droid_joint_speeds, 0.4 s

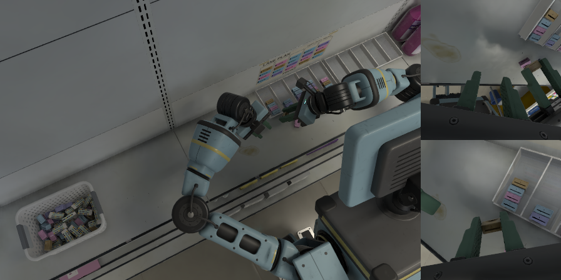R joints 110 21 -72 110 -107 78 -132, 484 43 1067, 32 46 -83, 66 -74 -15, 28. L joints 123 45 -86 98 -54 85 66, 462 142 1087, -23 -47 -85, 24 -88 42, 31. Torso joints 431. Base. Camera 177 485 2136, 30 -16 -94, -44 -90 1

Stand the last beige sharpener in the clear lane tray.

[0.25, -0.29, -0.12, -0.88, 0.31, 0.63, 0.49, 0.79, 0.49, -0.09, -0.52, 0.27, -0.41, -0.01, 2.00, 0.72, -0.008, 0.000, 0.000, 0.000]
